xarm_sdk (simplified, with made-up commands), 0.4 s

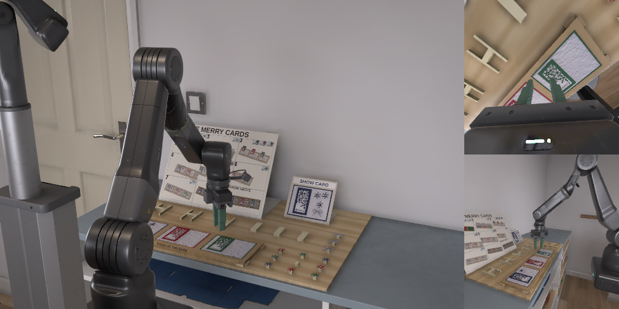R 531 6 71, 0 0 -100, -67 -74 0, 34. Base. Camera -761 -711 756, 85 44 -30, 46 -89 -2
arm.set_servo_cartesian([530.6, 5.8, 71.2, 179.9, 0.3, -42.3])
arm.set_gripper_position(263)
base.move(0.0, 0.0, 0.0)

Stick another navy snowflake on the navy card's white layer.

arm.set_servo_cartesian([534.5, -95.7, 70.9, 179.9, 0.2, -35.8])
base.move(0.0, 0.2, 0.0)
